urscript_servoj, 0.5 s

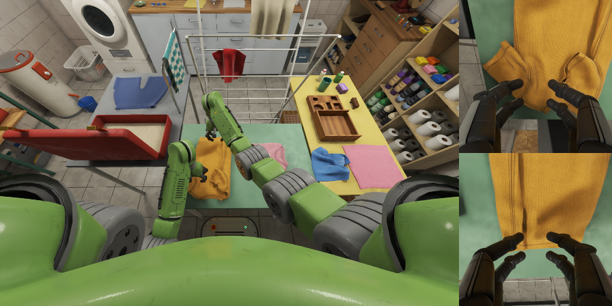R joints -28 41 4 51 140 119 78, 577 70 890, 0 0 -100, 0 100 0, 36, tips 18 -26 147, 18 26 147, -18 26 147, -18 -26 147. L joints -8 -43 57 95 127 139 -136, 339 162 896, 0 0 -100, -1 -100 0, 39, tips 19 27 147, 18 -28 147, -18 -28 147, -18 28 147. Torso joints 778. Base. Head 0 62. Camera 96 1 1605, 47 0 -88, 0 -100 0
servoj([-0.4934, 0.7214, 0.0628, 0.8986, 2.4441, 2.0695, 1.3685]) # right
rq_move(183) # right
set_thumb([0.018, -0.026, 0.147]) # right
set_index([0.018, 0.026, 0.147]) # right
set_middle([-0.018, 0.026, 0.147]) # right
set_ring([-0.018, -0.026, 0.147]) # right
servoj([-0.1397, -0.7517, 0.9890, 1.6546, 2.2124, 2.4260, -2.3678]) # left
rq_move(176) # left
set_thumb([0.019, 0.027, 0.147]) # left
set_index([0.018, -0.028, 0.147]) # left
set_middle([-0.018, -0.028, 0.147]) # left
set_ring([-0.018, 0.028, 0.147]) # left
set_torso([0.778])
set_base([0.000, 0.000, 0.0000])
set_head([0.0009, 1.0828])

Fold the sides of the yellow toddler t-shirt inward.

servoj([-0.5166, 0.6072, 0.1243, 1.0125, 2.3879, 2.1658, 1.3356]) # right
set_thumb([0.019, -0.026, 0.147]) # right
set_index([0.018, 0.025, 0.147]) # right
set_ring([-0.018, -0.025, 0.147]) # right
servoj([-0.1492, -0.8319, 0.9703, 1.7419, 2.2271, 2.4062, -2.3440]) # left
set_index([0.018, -0.027, 0.147]) # left
set_middle([-0.018, -0.027, 0.147]) # left
set_ring([-0.018, 0.027, 0.147]) # left
set_base([0.023, -0.001, 0.0001])
